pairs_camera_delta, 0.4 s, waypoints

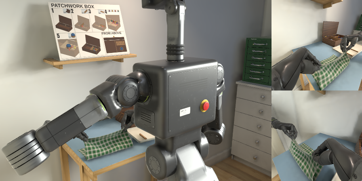R -61 194 1250, -49 84 -23, -81 -35 46, 0, tips 14 39 125, 25 48 125, 5 48 126, -10 43 56, -22 42 51. L -241 223 1144, 60 61 51, 25 47 -85, 0, tips 12 -40 125, 23 -46 124, 2 -48 126, -10 -43 56, -22 -42 51. Base. Camera 604, -2 -97 -26

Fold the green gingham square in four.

R: position x=-13 y=+9 z=+24 rotation rx=-6.1 ry=+1.2 rz=-4.4 thumb thumb_x=+2 thumb_y=+20 thumb_z=-7 index index_x=-3 index_y=-8 index_z=-3 middle middle_x=+0 middle_y=-10 middle_z=-5 ring ring_x=+0 ring_y=+0 ring_z=+0 little little_x=+0 little_y=+0 little_z=+0 | L: position x=-13 y=+9 z=+24 rotation rx=-6.3 ry=+1.3 rz=-4.4 thumb thumb_x=+4 thumb_y=-21 thumb_z=-8 index index_x=-2 index_y=+7 index_z=-3 middle middle_x=+3 middle_y=+10 middle_z=-5 ring ring_x=-1 ring_y=+0 ring_z=+1 little little_x=+0 little_y=+0 little_z=+0 | base forward=+0 left=+0 turn_left=+0.0
